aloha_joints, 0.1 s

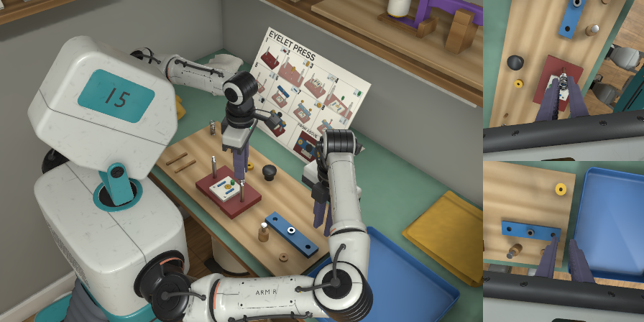R joints 123 50 -101 98 -67 102 -132, 438 -262 126, 0 0 -100, 0 -100 0, 22. L joints 119 10 -88 85 118 -99 18, 396 -11 151, 0 0 -100, -87 -50 0, 16. Torso joints 228. Base. Camera -177 -689 1031, 47 55 -69, 76 -65 -1
[2.079, 0.167, -1.532, 1.487, 2.063, -1.730, 0.317, 0.13, 2.153, 0.881, -1.765, 1.715, -1.168, 1.774, -2.297, 0.17, 0.228, 0.000, 0.000, 0.000]

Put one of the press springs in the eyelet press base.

[2.062, 0.177, -1.562, 1.527, 2.050, -1.685, 0.327, 0.00, 2.152, 0.880, -1.765, 1.716, -1.168, 1.774, -2.297, 0.17, 0.229, 0.000, 0.000, 0.000]
